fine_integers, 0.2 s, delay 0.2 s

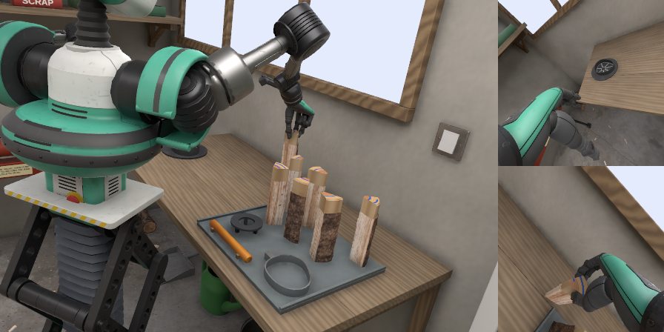R 610 -297 243, 0 -1 -100, 94 -33 0, 26, tips 16 25 124, 24 66 126, 6 67 126, -10 43 56, -22 42 51. L 412 323 295, 0 0 -100, -99 -11 0, 96, tips 15 12 123, 21 -106 124, 4 -106 125, -13 -107 122, -28 -104 102. Base. Camera -664 -595 643, 87 30 -38, 37 -92 11
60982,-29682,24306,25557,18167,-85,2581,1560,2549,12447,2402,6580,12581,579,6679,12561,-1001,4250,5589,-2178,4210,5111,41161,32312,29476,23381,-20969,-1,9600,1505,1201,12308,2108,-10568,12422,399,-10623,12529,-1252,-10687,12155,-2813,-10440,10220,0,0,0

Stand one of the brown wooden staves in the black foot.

61431,-26227,24415,27356,15232,124,1101,1720,4466,11933,2228,5647,12337,586,5663,12235,-1049,4203,5630,-2114,4134,5191,41175,32443,29408,23366,-20961,14,9600,1505,1198,12309,2108,-10568,12422,399,-10623,12529,-1253,-10687,12155,-2813,-10441,10220,3,21,1
